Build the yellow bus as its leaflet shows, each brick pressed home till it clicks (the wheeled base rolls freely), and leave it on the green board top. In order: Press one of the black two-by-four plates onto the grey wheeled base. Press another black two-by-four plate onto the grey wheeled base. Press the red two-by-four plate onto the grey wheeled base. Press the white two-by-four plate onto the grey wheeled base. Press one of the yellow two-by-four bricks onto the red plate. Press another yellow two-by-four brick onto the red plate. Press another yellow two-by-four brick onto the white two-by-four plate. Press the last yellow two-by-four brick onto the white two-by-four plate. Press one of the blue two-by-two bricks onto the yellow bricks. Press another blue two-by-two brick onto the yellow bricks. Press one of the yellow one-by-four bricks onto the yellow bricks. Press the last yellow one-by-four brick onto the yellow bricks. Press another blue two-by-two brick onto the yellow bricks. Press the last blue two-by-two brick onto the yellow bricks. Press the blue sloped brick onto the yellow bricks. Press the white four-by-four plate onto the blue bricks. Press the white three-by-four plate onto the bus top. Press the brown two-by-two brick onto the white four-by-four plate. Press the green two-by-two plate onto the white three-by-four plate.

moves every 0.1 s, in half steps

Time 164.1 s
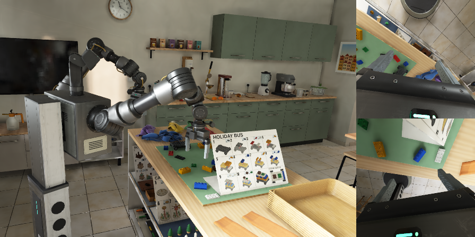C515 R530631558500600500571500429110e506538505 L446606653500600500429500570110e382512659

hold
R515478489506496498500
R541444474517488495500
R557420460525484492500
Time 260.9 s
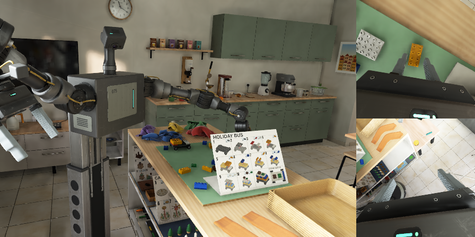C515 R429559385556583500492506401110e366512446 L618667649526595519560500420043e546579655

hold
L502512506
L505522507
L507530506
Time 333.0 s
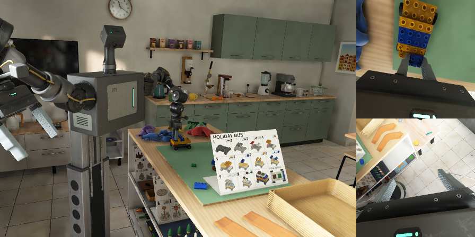C515 R429559385556583500492506401110e365511445 L504658688500600500535500406030e474555729

L504508500
L503508501
L501508502
L499506503
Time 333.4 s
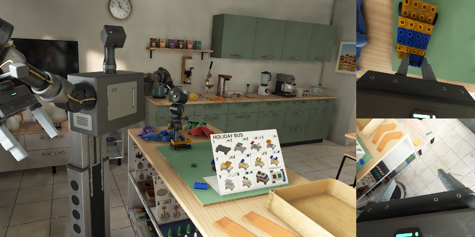C515 R429559385556583500492506401110e365511445 L505659688500600500535500406030e475555729

L498506501
L498510501
L501516502
L503518501
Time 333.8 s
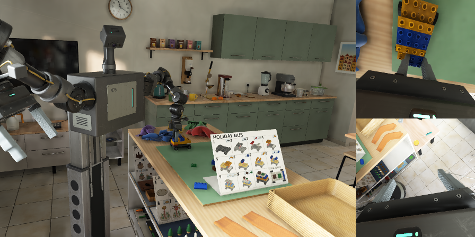C515 R429559385556583500492506401110e365511445 L504660688500600500535500406030e475556729

L501514502
L501514502
L501508502
L503502501
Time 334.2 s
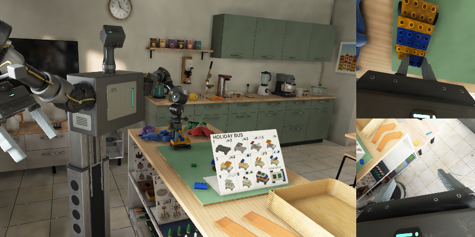C515 R429560385556583500492506401110e365512445 L504660688500600500535500406030e475556729

hold
L501502502
hold
hold
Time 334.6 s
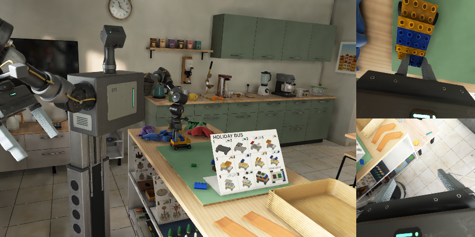C515 R429559385556583500492506401110e365511445 L504660688499600500535500406030e475555729

hold
hold
L503502501499500498510
L501502502499500498509
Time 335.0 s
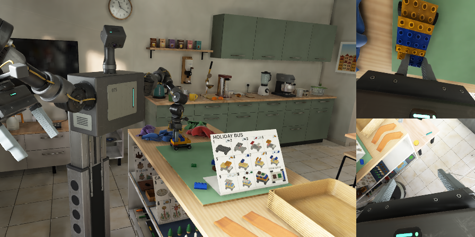C515 R429559385556583500492506401110e365511445 L504660688500600500535500406030e475555729

hold
hold
hold
hold
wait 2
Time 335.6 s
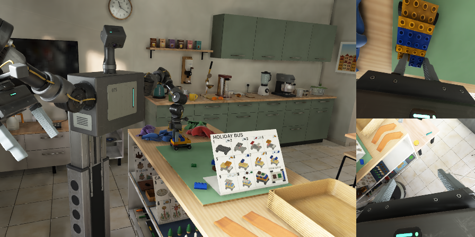C515 R429559385556583500492506401110e365511445 L504660688500600500535500406039e474555729

L500480500
L501462497
L511458489500502500500
L522464480501506502504
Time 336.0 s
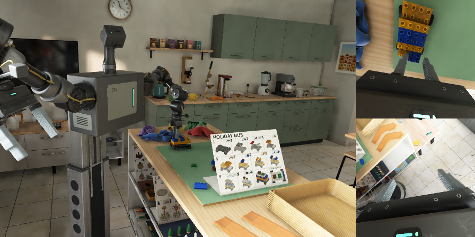C515 R429559385556583500492506401110e365511445 L505655687501600500534499406039e473554729

L538474466501510502500e544514492
L552482454500514500500
L566492441500518500500
L576498433500522500500
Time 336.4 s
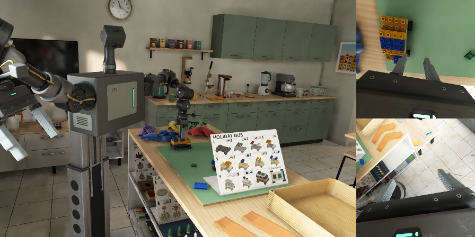C515 R429559385556583500492506401110e365511445 L517650677500600500523500403043e486557726

L580500427500524500500
L580500427502522499500
L581500424500522500500
L581500424500522500500
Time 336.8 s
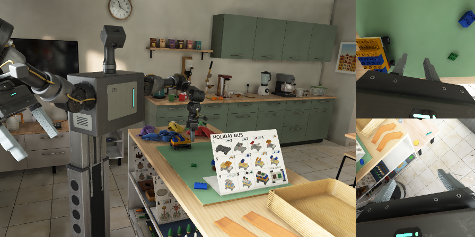C515 R429559385556583500492506401110e365511445 L531650664500600500510500400043e507563715

L581500426500524500500
L580502427500524500500e584510427
L578512428500522500500e575504427
L575522431501522497500e570498424
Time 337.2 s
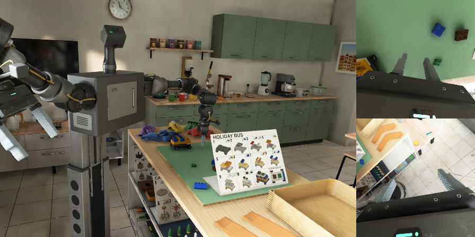C515 R429559385556583500492506401110e365511445 L550652647499600500491500400043e524565701

L567538439501522497500e560506427
L564548442499522498500e552516428
L554556453500520500500e540522437
L543558462499518498500
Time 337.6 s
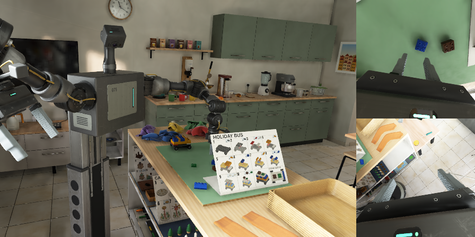C515 R429559385556583500492506401110e365511445 L562662636499600500476500403043e535568686

L532548473499512498500
L522534480499508498500
L509518492
hold
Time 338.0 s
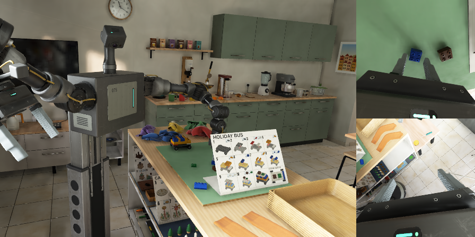C515 R429559385556583500492506401110e365511445 L566668632500600500471500404043e539572679

L500500500500500500500
L500500500
L500500500
L498502501
L498508501
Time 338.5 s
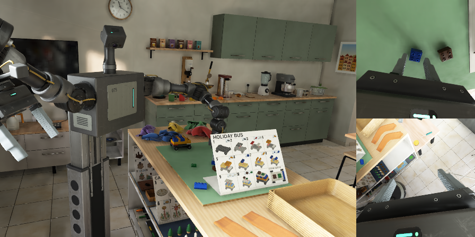C515 R429559385556583500492506401110e365512445 L566668632500600500471500404043e539572679

L498512501
L498514501
L500512500
L500510500
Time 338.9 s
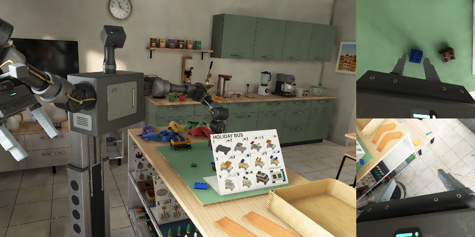C515 R429559385556583500492506401110e365512445 L566671632500600500471500404043e539573679

hold
hold
L500500500500500500460
L500500500500500500460
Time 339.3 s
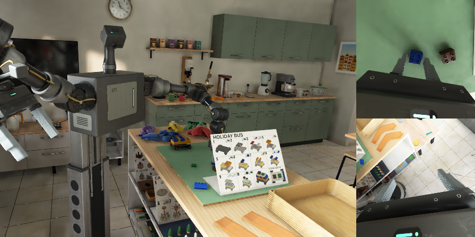C515 R429559385556583500492506401110e365512445 L566671632500600500471500404043e539573679

L500500500500500500460
L500500500500500500461
hold
hold
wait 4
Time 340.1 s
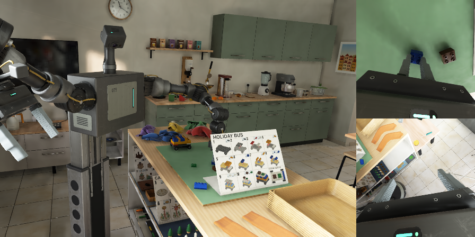C515 R429559385556583500492506401110e365512445 L566671632500600500471500404024e539573678

L500468500
L498436501
L492418508500498500500
L482422519500494500500e488454529
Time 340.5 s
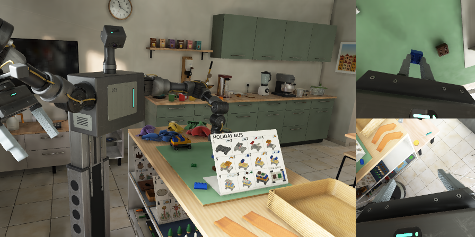C515 R429559385556583500492506401110e365512445 L565661633500600500472500404024e538569682

L470430530500490500500e481446541
L455442543500486500500e468450553
L440460558501482502500e454474565
L430468571501478502500e442486577
